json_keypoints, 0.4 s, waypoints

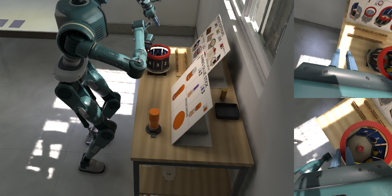R 378 102 139, 22 39 -90, 92 -38 6, 15. L 434 320 187, 49 2 -87, 1 -100 -2, 20. Base. Camera 428 -1404 1087, -2 74 -67, 100 4 2
{"right": {"points": [352.3, 55.0, 246.0, 362.5, 108.2, 137.6, 394.5, 95.0, 139.7]}, "left": {"points": [375.2, 317.5, 291.8, 434.6, 299.3, 187.2, 434.4, 339.8, 187.8]}, "base": [0.0, 0.0, 0.000]}

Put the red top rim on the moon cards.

{"right": {"points": [363.6, 57.6, 250.6, 370.8, 103.7, 138.9, 400.2, 91.7, 140.4]}, "left": {"points": [375.1, 317.4, 291.9, 434.5, 299.1, 187.3, 434.3, 339.6, 187.9]}}
